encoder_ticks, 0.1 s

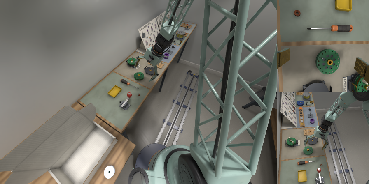R joints -11 37 118 50 29 0, 696 257 109, 3 38 -92, 55 77 33, 176. Torso joints 166. Base. Camera 52 219 725, 57 7 -82, 12 -99 0
1922,2468,3385,2615,2376,2045,176,166,0,0,2048

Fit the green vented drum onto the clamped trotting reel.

1934,2480,3373,2660,2408,2117,176,166,0,0,2048
